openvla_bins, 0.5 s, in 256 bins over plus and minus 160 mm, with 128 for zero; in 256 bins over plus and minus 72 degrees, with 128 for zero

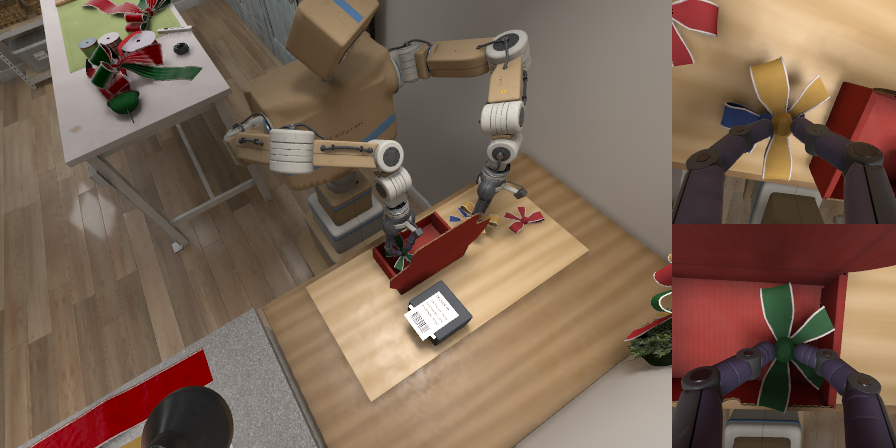R 189 71 915, 25 70 67, -85 49 -19, 14, tips 0 -15 146, 0 16 146. L 418 -32 951, 9 64 76, -65 62 -45, 13, tips 0 14 146, 0 -16 146. Base. Camera 1827, -12 -51 -85

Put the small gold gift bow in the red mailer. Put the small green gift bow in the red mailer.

145 154 168 127 130 128 1 128 128 128 128 128 128 82 134 121 127 121 114 1 128 126 127 128 130 127 128 128 128
